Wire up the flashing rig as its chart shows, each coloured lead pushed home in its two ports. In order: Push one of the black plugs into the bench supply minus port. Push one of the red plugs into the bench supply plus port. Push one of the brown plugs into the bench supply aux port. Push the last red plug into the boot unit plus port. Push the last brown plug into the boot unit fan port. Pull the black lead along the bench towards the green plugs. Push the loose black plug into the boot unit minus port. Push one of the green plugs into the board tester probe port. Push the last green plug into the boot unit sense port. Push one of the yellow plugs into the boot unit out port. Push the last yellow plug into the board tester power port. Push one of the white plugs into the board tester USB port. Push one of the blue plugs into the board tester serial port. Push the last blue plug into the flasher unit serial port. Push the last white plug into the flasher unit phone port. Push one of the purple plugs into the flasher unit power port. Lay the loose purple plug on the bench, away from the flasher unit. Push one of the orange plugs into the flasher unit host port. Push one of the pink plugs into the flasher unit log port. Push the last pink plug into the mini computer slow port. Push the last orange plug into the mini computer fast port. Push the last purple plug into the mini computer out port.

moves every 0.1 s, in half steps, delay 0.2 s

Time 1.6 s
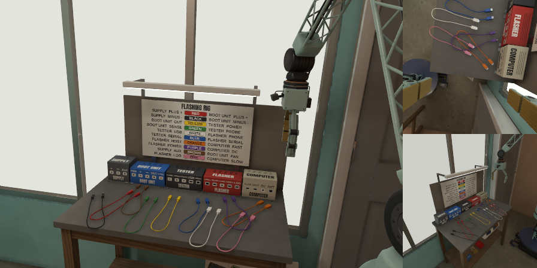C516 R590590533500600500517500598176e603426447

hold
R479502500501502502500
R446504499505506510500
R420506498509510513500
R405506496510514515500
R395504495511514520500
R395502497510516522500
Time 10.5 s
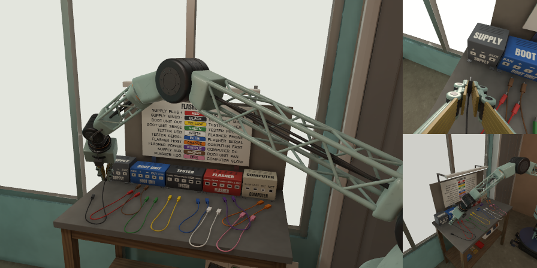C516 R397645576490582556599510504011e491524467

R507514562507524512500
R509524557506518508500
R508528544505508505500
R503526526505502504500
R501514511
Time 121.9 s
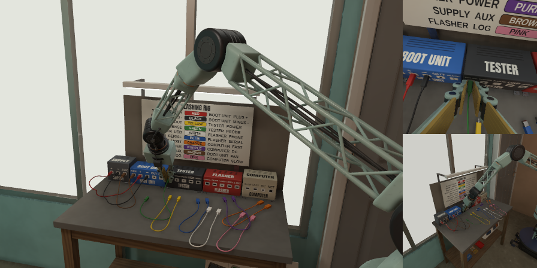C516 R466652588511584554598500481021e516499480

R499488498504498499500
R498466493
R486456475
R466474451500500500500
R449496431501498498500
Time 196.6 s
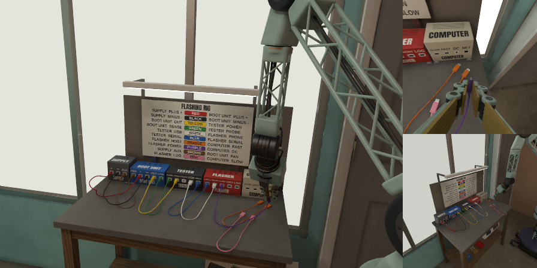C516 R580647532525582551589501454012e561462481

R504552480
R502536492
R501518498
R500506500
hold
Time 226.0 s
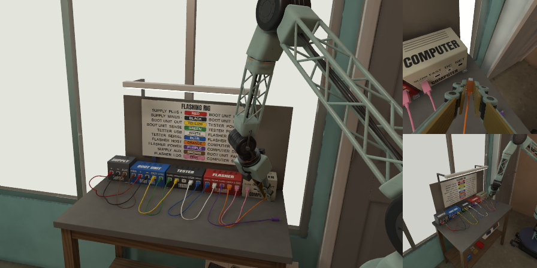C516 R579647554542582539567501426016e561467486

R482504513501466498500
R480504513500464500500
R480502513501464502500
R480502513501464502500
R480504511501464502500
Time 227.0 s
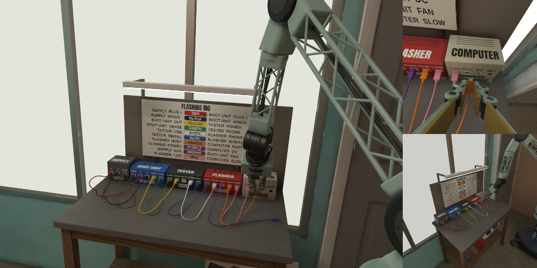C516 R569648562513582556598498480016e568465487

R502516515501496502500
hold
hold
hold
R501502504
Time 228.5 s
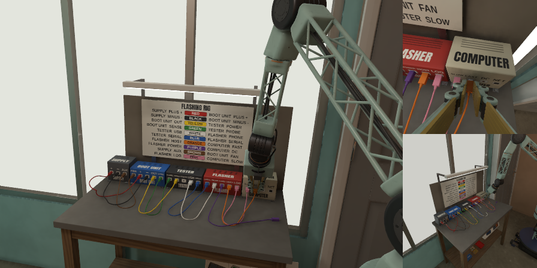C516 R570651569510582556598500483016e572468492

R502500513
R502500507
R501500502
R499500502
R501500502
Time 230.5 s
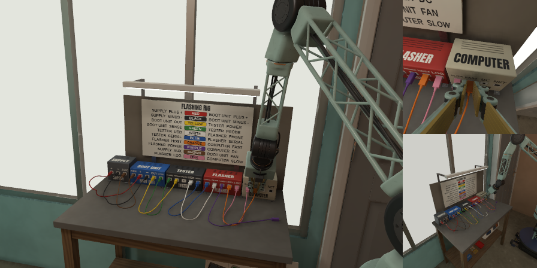C516 R570652569508580559599502484016e572469493

hold
hold
hold
R500500500496502499510
R500502500502500501507
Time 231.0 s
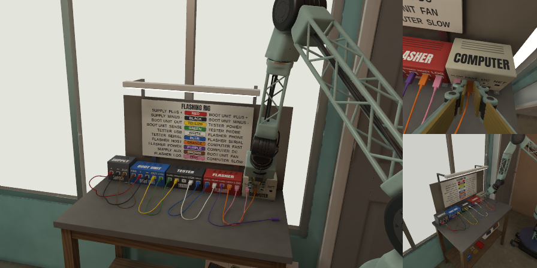C516 R570651569509581558599501483016e572469492

R500502500
hold
R501488496498502499500
R503468490496508499500
R504454485498512499500
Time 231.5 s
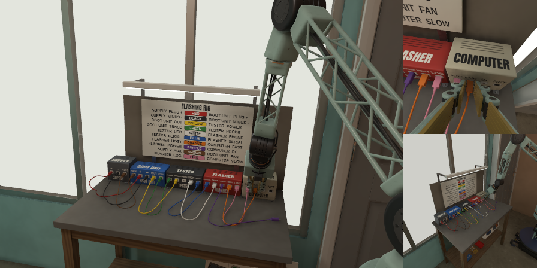C516 R570651569510581557598501482023e572468492

R507468475500522500500
R510490465501532498500
R512502460499536498500
R512504458499538498500
R514504458499538498500
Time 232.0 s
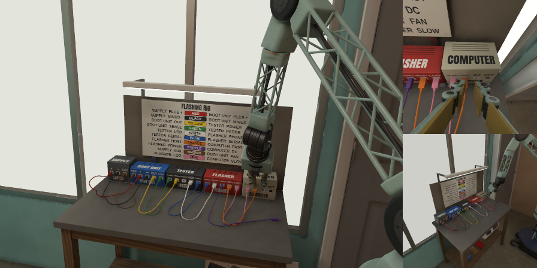C516 R572644561522582553592501461023e567462485

R512504458499538498500
R514504458499538498500
R512506458499538498500
R512504458499538498500
R514504458499538498500
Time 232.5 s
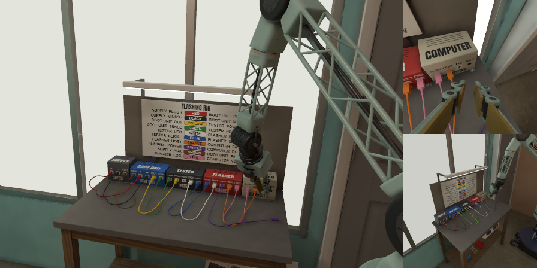C516 R575645550538582543573501432023e559463482

R514504458497538497500
R512506458497538497500
R512504458498538499500
R512506458498536499500
R514504458498536499500
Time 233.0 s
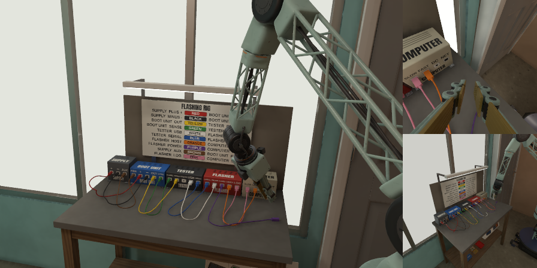C516 R579646537551582525543501410023e555465481

R511506462498534499500
R511504468496530499500
R507502475496524499500
R504500485498514499500
hold
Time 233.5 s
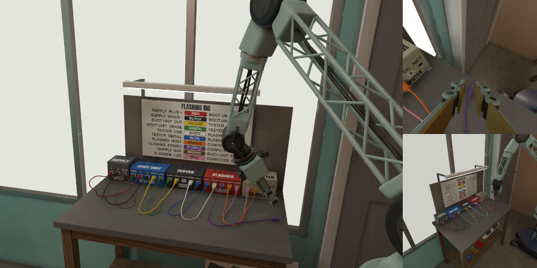C516 R581647529556582511519500402023e554467483

hold
hold
R501506502500508500500
R500512506500516500500
R502526507499520498500
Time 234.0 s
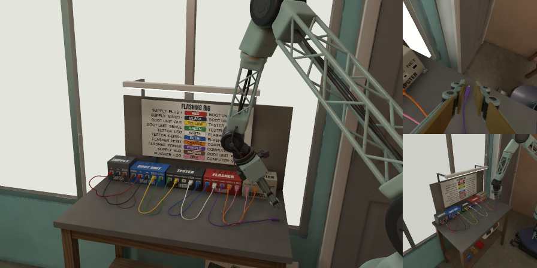C516 R582647528556582509515500401023e554468483

R500540506498518499500
R501552504500510500500
R502552501
R498542499
R500530500
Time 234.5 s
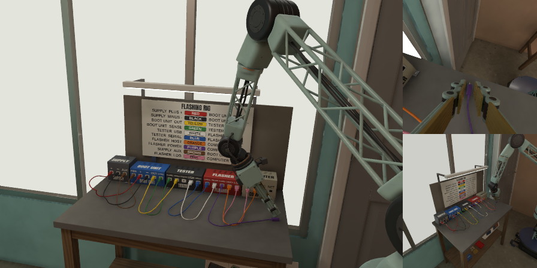C516 R582658529558581500502499400023e553479492

R500514500
hold
hold
R500502500500500500477
hold
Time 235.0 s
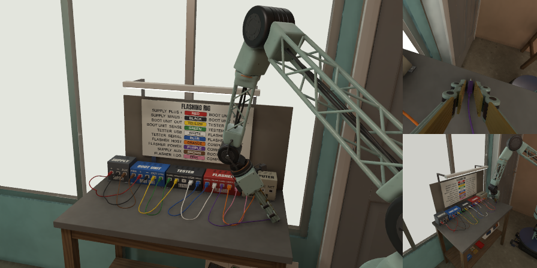C516 R582662529558582501502500400023e552482493

hold
hold
R500500500
hold
R500484500
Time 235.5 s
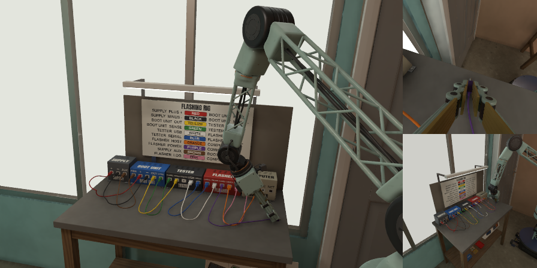C516 R582662529558581501502500400012e551482493

R500454500
R499430502499496502500
R498420508500490500500
R500438515499482498500
R498472522499474498500
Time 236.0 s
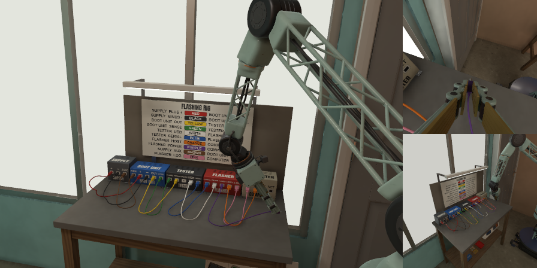C516 R582649530557582504507500400012e555470486

R496496528501468498500
R494502527501466498500
R497500526502464499500
R496502528502464501500
R497502526502466501500
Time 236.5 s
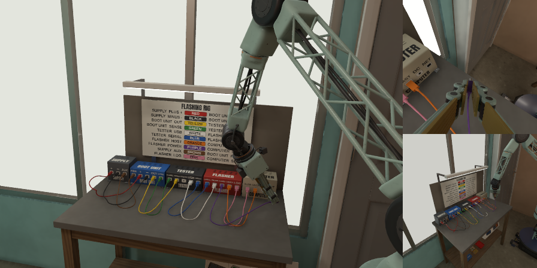C516 R581645537554582520535499406012e556466483

R497500526502466501500
R495500526502464501500
R495500526502464501500
R497502526500464500500
R497502526500466500500
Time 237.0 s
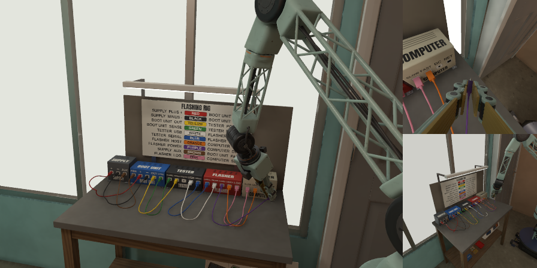C516 R580646544545581537564499423012e558464482

R495502526501466502500
R494500527501466502500
R497500526501464502500
R496500528502464501500
R497502526501464502500
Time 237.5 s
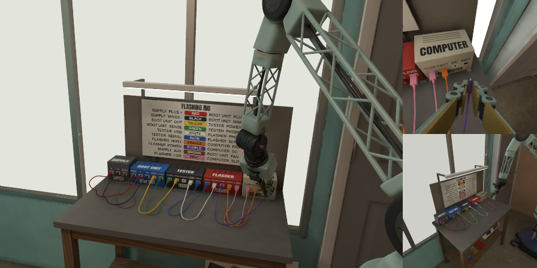C516 R578646552531582549585499448012e564463484

R495502526501464502500
R498504529501468502500
R499512533499470502500
R501520532499478502500
R502524528501488502500
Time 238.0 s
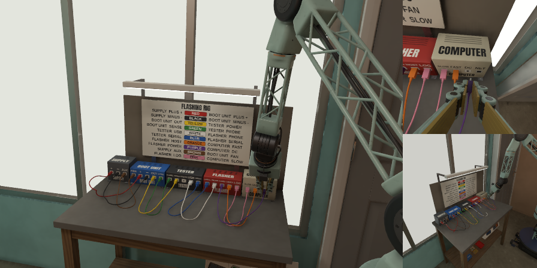C516 R578648559515582556597498477012e574464488

R503520520
R502512509
hold
hold
hold
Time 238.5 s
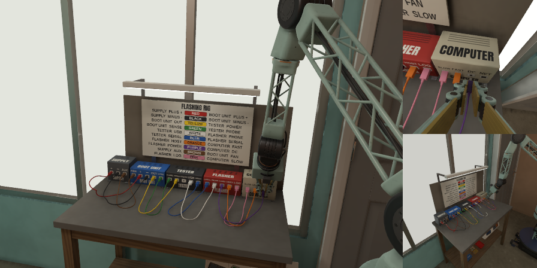C516 R578652563511581557598500482012e576467493

R501500504
R502498509499500502500
R503500511
R502500509
R502500507
R502498507
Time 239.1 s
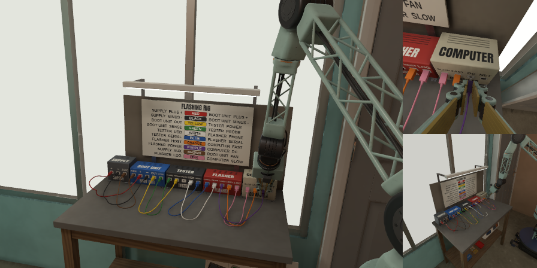C516 R578652565510582557598500482012e577468493

R502500513
R503500518
R504500522
R505500524
R504500522
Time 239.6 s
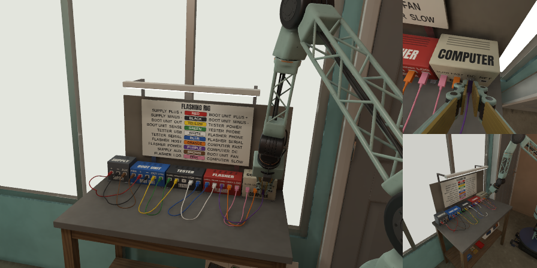C516 R579652567510582556598500482012e578467493

R502500515
R502500509
R501500504
R501498502
R501498502502500499500
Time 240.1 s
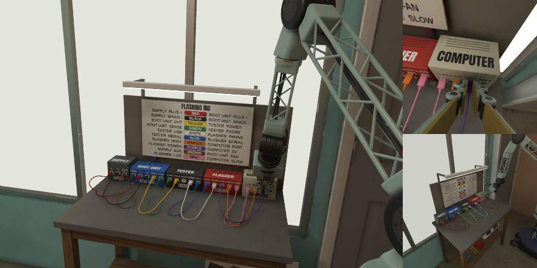C516 R579652568510582556598501482012e579468494

hold
hold
R500500500500500500500
hold
hold
hold
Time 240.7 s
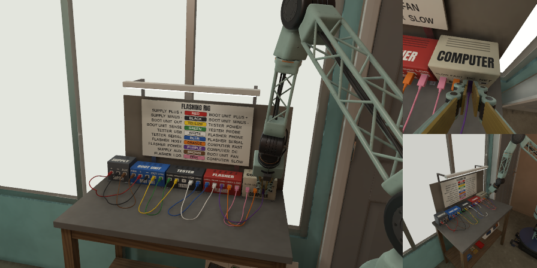C516 R579652568509582556598501483012e579468494

R500500500500500500500
hold
hold
hold
R500500500498500499516
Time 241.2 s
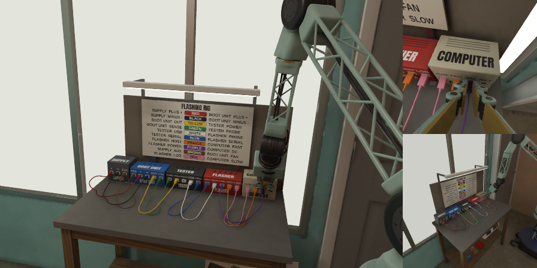C516 R579652568509582557599501483012e579468494

hold
hold
hold
hold
hold
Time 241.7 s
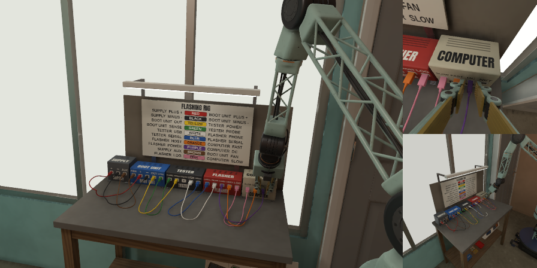C516 R579652568509582556599501483028e579468494

R500494500501502498500
R500468500503502497500
R492442498
R474430490
R450436486502500501500
R428452482
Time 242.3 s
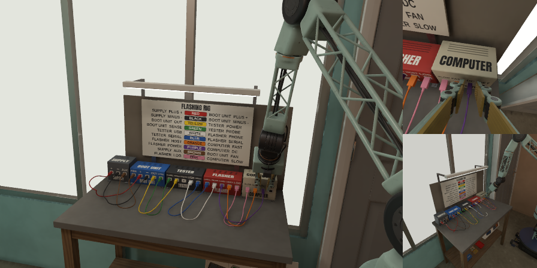C516 R578643567510581557598500482028e578459486

R416466480502500499500
R410472480
R412470479502502499500
R412470479502500499500
R412472479502500499500
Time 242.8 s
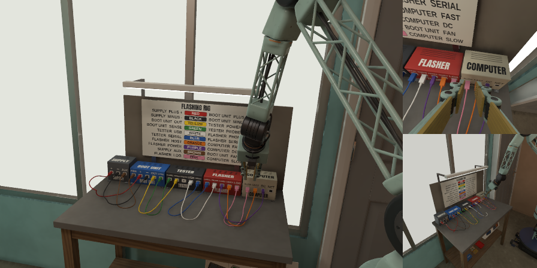C516 R556631562511580559598500482028e564453473

R414470482504500501500
R412470481
R412470479502498501500
R412470479502498499500
R414472480504500499500
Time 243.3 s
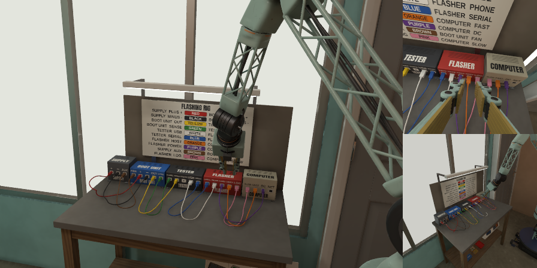C516 R530622556511578561598500482028e551450462

R418474483
R430478484
R447482489
R473490494502498501500
R492498498
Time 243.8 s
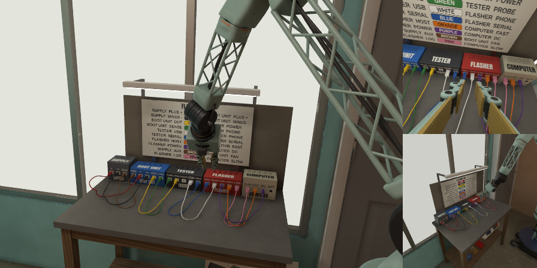C516 R509616551512577562598499481028e541450453

hold
hold
hold
hold
hold
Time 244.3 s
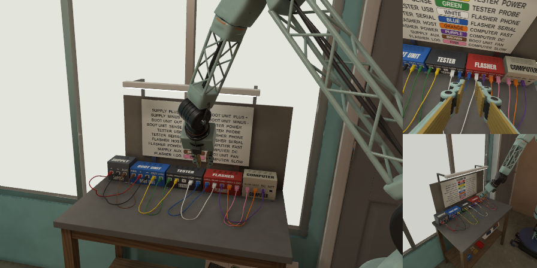C516 R508615551512577563598499482028e540450453

hold
hold
hold
hold
hold
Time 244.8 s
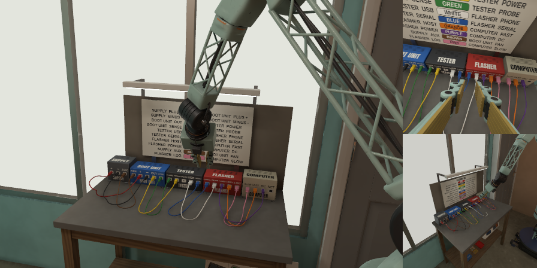C516 R508615551512577563598500482028e540450453

hold
hold
hold
hold
hold
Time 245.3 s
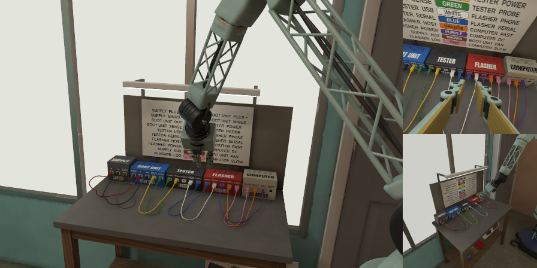C516 R508615551512577563598500482028e540450453

done
